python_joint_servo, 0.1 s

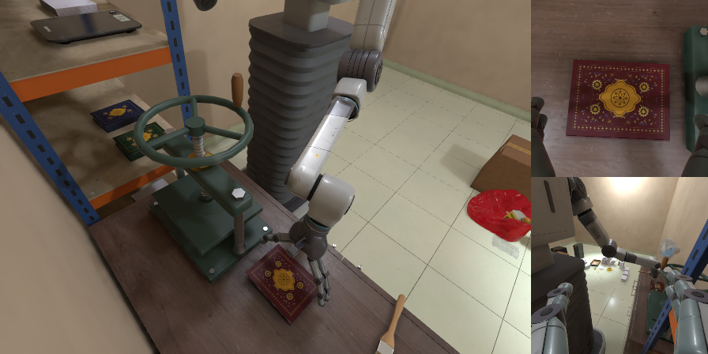R joints 14 35 -5 123 118 -89 30, 376 -108 495, -27 93 -23, 94 30 13, 126, tips 0 -75 146, 12 74 147, -12 74 147. L joints 23 16 9 53 18 -58 70, 576 535 47, 37 0 -93, 0 -100 0, 126, tips 0 100 127, 12 -99 131, -12 -98 131. Torso joints 431. Camera 838 662 659, -52 -47 -72, -72 69 7
right.servo_j([0.240, 0.610, -0.080, 2.154, 2.061, -1.557, 0.530])
right.gripper.move(0.126)
right.move_thumb(0.000, -0.075, 0.146)
right.move_index(0.012, 0.074, 0.147)
right.move_middle(-0.012, 0.074, 0.147)
left.servo_j([0.409, 0.285, 0.165, 0.920, 0.319, -1.020, 1.219])
left.gripper.move(0.126)
left.move_thumb(0.000, 0.100, 0.127)
left.move_index(0.012, -0.099, 0.131)
left.move_middle(-0.012, -0.098, 0.131)
torso.move(0.431)

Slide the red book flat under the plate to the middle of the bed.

left.servo_j([0.439, 0.285, 0.152, 0.827, 0.328, -0.953, 1.203])
left.move_index(0.012, -0.100, 0.130)
left.move_middle(-0.012, -0.100, 0.130)
